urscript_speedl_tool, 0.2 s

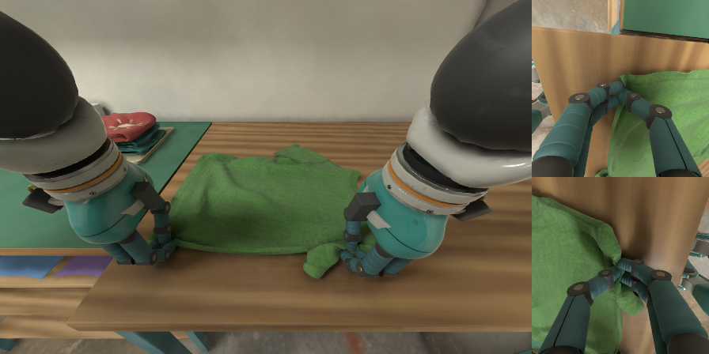R 130 240 150, -1 98 21, 4 21 -98, 0, tips 0 -7 146, 12 5 147, -12 5 147. L -161 241 166, 0 98 20, -1 -20 98, 0, tips 0 5 147, 12 -4 147, -12 -7 147. Base. Head 0 36. Camera 259, 0 58 81, 100 0 0

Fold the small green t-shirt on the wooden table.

speedl(in_tool([0.000, 0.000, 0.000, 0.00, 0.00, 0.00]), a=5) # right
rq_move(255) # right
set_thumb([0.000, 0.035, -0.031]) # right
set_index([0.000, -0.033, -0.021]) # right
set_middle([0.000, -0.033, -0.020]) # right
speedl(in_tool([0.000, 0.000, 0.000, 0.00, 0.00, 0.00]), a=5) # left
rq_move(255) # left
set_thumb([0.000, -0.013, -0.011]) # left
set_index([0.000, 0.009, -0.008]) # left
set_middle([0.000, 0.012, -0.006]) # left
set_base([0.000, 0.000, 0.00])
set_head([0.00, 0.00])
